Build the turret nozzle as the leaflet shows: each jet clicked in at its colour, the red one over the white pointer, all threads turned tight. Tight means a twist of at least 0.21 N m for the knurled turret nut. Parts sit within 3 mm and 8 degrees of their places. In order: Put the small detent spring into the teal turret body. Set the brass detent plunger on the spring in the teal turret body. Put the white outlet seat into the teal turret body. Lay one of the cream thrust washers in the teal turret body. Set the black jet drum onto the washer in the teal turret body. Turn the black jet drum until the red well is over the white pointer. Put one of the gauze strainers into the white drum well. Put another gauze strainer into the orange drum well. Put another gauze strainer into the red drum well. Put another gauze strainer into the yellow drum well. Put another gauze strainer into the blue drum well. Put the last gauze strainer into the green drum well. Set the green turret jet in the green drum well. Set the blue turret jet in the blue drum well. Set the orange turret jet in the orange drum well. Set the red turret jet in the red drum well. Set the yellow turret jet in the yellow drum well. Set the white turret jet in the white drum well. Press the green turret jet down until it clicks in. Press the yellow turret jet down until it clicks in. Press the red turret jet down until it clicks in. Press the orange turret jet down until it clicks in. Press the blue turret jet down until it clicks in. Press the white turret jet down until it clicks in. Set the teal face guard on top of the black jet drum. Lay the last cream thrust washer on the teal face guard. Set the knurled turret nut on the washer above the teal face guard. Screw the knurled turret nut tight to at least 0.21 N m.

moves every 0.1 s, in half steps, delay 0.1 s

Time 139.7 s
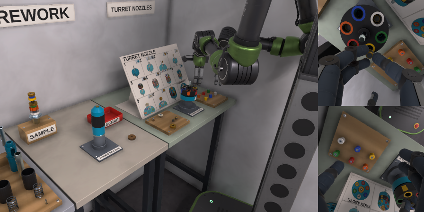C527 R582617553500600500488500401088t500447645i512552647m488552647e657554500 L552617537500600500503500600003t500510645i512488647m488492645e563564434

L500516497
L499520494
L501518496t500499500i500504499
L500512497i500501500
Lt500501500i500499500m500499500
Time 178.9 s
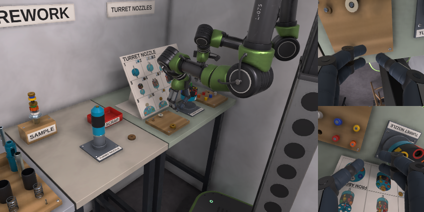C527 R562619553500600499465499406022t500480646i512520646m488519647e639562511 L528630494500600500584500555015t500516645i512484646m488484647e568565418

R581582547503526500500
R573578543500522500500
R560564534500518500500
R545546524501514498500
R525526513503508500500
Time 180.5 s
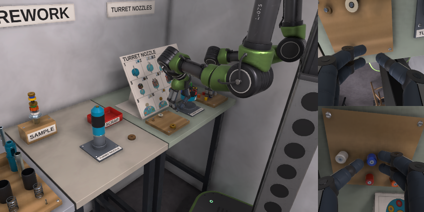C527 R579643564500600500448500415022t500480646i512519646m488519647e639561504 L528630494500600500584500555015t500516645i512484646m488484647e568565418

R501504498
hold
Rt500505500i500496500m500496500
Rt500506500m500495500
R501500498t500506500i500495500m500495500
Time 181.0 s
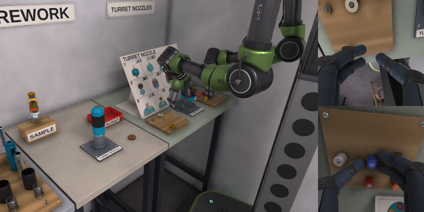C527 R580645564500600500447500415016t500483646i512517646m488517647e639561504 L528630494500600500584500555015t500516645i512484646m488484647e568565418

Rt500505500i500495500m500495500
Ri500495500m500496500
Rt500504498i500499499m500498499
Rt500505498i500499499m500498499
hold
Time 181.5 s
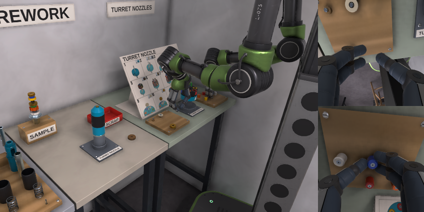C527 R580645564500600500447500415009t500487646i512513646m488513647e639561504 L528630494500600500584500555015t500516645i512484646m488484647e568565418

Rt500506498i500496499m500496499
hold
hold
R501482498
R500464497
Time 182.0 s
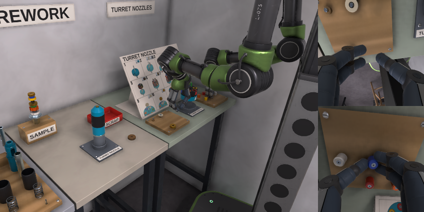C527 R580644564500600500447500415008t500488645i512513646m488513647e639561504 L528630494500600500584500555015t500516645i512484646m488484647e568565418

R493446496
R482438493500498500500
R459430487500494500500
R434426479500492500500
R414424472498488499500
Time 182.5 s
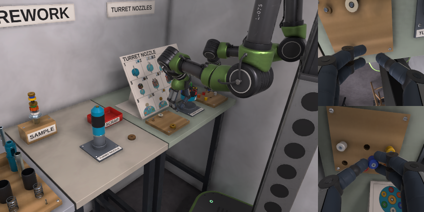C527 R573631562500600501450500414008t500488645i512513646m488513647e639561506 L528630494500600500584500555015t500516645i512484646m488484647e568565418

R403428466498488499500
R397430461500486500500
R395434457499486502500
R398440451499486502500
R401448444497488500500
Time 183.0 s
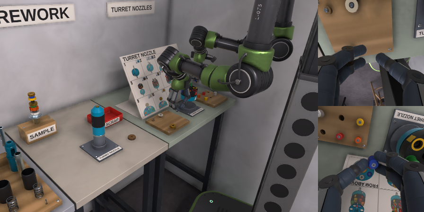C527 R553617555500600501458501409008t500488645i512513646m488513647e630564514 L528630494500600500584500555015t500516645i512484646m488484647e568565418

R409458432500488500500
R419470425500488500500
R445488423500488500500
R471504426497488500500
R494516438497490500500
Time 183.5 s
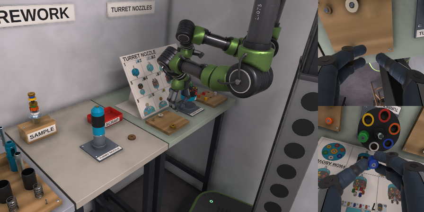C527 R536611538501600501467501406008t500488645i512513646m488513647e615565518 L528630494500600500584500555015t500516645i512484646m488484647e568565418

R510518451499492502500
R513514472
R509508486t500504499m500495498
hold
hold
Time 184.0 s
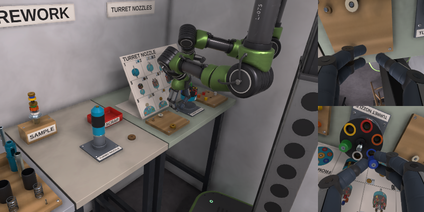C527 R537614532500600500471500404008t500488646i512513646m488512646e618565518 L528630494500600500584500555015t500516645i512484646m488484647e568565418

hold
R502512501
R503526503500498500500
R503530503
R502526501t500504499i500497499m500497499
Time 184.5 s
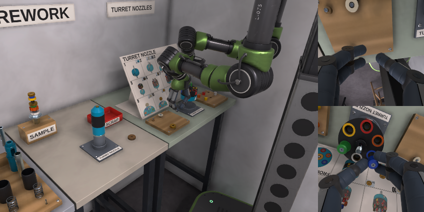C527 R537617532500600500471500404008t500488646i512513646m488512646e618565518 L528630494500600500584500555015t500516645i512484646m488484647e568565418

Rt500501500i500499500m500499500
R501506498t500499500i500501500m500501500
Rt500498500i500502500m500502500
Rt500497500i500504500m500503500
Rt500496500i500504500m500504500
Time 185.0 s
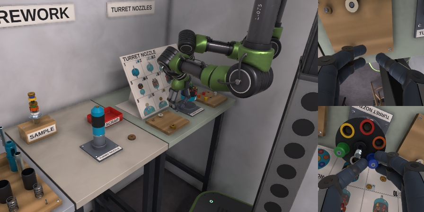C527 R537619532500600500471500404012t500485646i512515646m488514647e618565518 L528630494500600500584500555015t500516645i512484646m488484647e568565418

Rt500496500m500503500
Ri500501500
Rt500499499
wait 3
R503480500
R506462502t500498500i500502500m500502500
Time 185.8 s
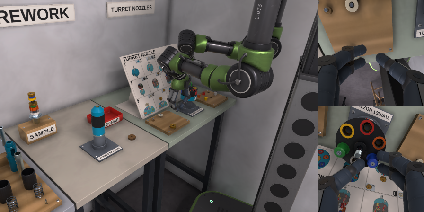C527 R537619532500600500471500404018t500482645i512518647m488517647e618565518 L528630494500600500584500555015t500516645i512484646m488484647e568565418

R517444511500498500500
R532442524500496500500i500501500
R554454542500494500500
R570476556500492500500
R577510570500492500500
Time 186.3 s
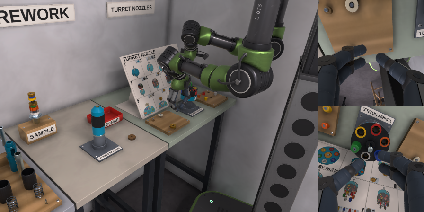C527 R543609537500600500474500403022t500480645i512519647m488519647e626564518 L528630494500600500584500555015t500516645i512484646m488484647e568565418

R578544578
R571574577500496500500
R561594574503496500500
R550604565503496500500
R541606557
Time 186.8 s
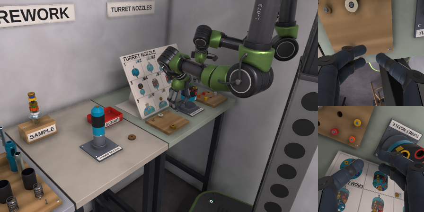C527 R558621554500600499478499402022t500480645i512519647m488519647e637563512 L528630494500600500584500555015t500516645i512484646m488484647e568565418

R531590544502498501500
R521568534502498501500
R513538519
hold
hold
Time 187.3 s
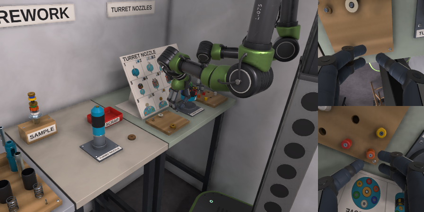C527 R563637563500600500480500402022t500480645i512519647m488519647e636563510 L528630494500600500584500555015t500516645i512484646m488484647e568565418

R501500498
hold
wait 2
R501510498
R500522497
R500532497
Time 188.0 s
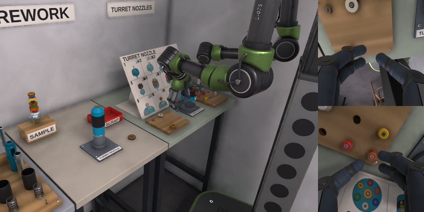C527 R563638563500600500480500402022t500480645i512519647m488519647e635563510 L528630494500600500584500555015t500516645i512484646m488484647e568565418

R498532499
R500528500
R500520500500500500500
hold
R501504498
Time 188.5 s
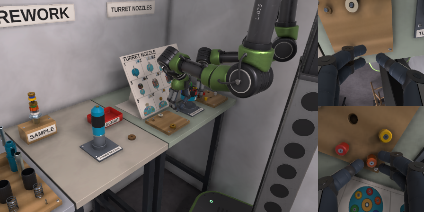C527 R563645563500600500480500402022t500480645i512519647m488519647e634563511 L528630494500600500584500555015t500516645i512484646m488484647e568565418

hold
Rt500504500i500496500m500496500
Ri500495500m500495500
Rt500504500i500495500m500495500
Rt500504500i500495500m500495500
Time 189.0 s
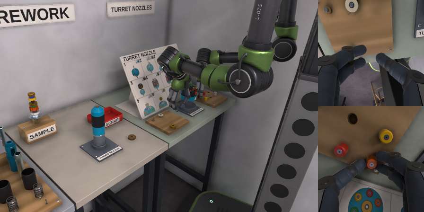C527 R563645563500600500480500402014t500484645i512515647m488515647e634563511 L528630494500600500584500555015t500516645i512484646m488484647e568565418

Rt500501500i500499500m500499500
Rt500504499i500497499m500497499
Rm500497499
Rt500503499
Ri500497499
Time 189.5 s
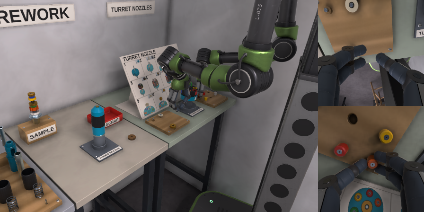C527 R563645563500600500480500402009t500486645i512513647m488512646e634563511 L528630494500600500584500555015t500516645i512484646m488484647e568565418

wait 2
R501480498
R503460497
R499438489500498500500
R494424476500496500500
R486412454500490500500
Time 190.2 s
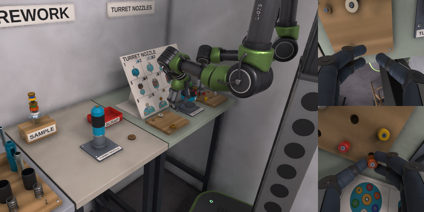C527 R562638562500600500480500402009t500486645i512513647m488511646e636563510 L528630494500600500584500555015t500516645i512484646m488484647e568565418

R479406435500486500500
R471404419500482500500t500503499i500496499m500498499
R468406411500482500500
R464414402498480499500t500504499m500497499
R460426399498476499500
